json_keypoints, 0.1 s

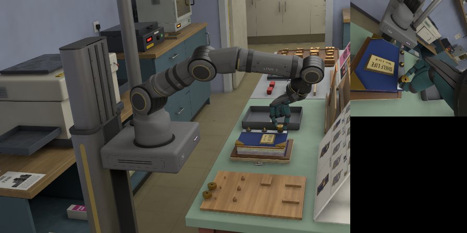R 499 -5 76, 1 0 -100, -85 52 -1, 10, tips 13 24 105, 13 54 105, 6 38 53. Base. Camera 636 -1274 588, -34 88 -34, 94 32 -10
{"arm": {"points": [497.8, -4.5, 195.7, 511.4, -12.7, 75.8, 486.0, 2.8, 75.6], "thumb": [13.1, 23.8, 104.7], "index": [13.3, 54.5, 105.4], "middle": [5.5, 37.7, 52.6]}, "base": [0.0, 0.0, 0.000]}

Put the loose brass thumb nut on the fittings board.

{"arm": {"points": [498.1, -5.4, 199.8, 507.1, -10.2, 79.9, 489.1, -1.5, 79.8], "thumb": [14.0, 37.3, 100.7], "index": [15.5, 39.6, 100.8], "middle": [5.5, 37.3, 53.4]}, "base": [0.1, 0.1, 0.000]}
